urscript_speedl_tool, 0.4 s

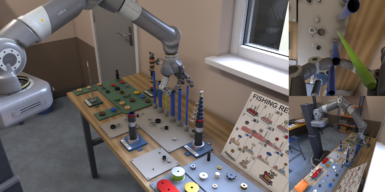R 115 593 1173, 4 100 4, 74 -6 67, 15, tips 0 -21 158, 30 109 170, 0 17 160, -30 110 168. Base. Camera 763, -2 46 89, 100 4 0

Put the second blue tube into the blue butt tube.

speedl(in_tool([0.001, -0.031, -0.129, 0.00, 0.00, 0.09]), a=5)
rq_move(255)
set_thumb([0.000, 0.000, 0.000])
set_index([0.000, -0.008, 0.005])
set_middle([0.000, 0.000, 0.000])
set_ring([0.000, -0.024, 0.014])
set_base([0.000, 0.000, 0.000])
